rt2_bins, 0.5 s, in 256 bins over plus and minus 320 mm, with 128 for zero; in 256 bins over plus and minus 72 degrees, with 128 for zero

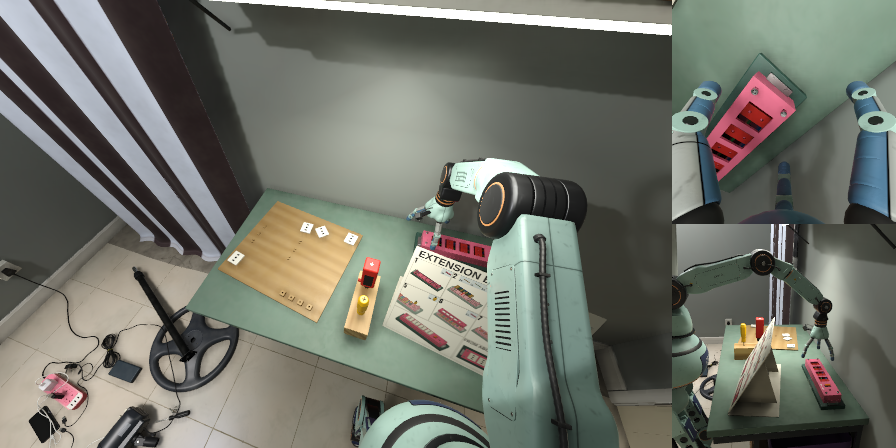R 642 49 92, 1 0 -100, 98 19 1, 142, tips 0 -82 146, 71 41 147, -70 41 146. Base. Camera 40 231 803, 58 17 -79, 29 -96 0

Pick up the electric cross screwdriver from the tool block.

0 127 129 142 128 128 129 0 128 128 128 128 128 128 128 128 128 128 128 128
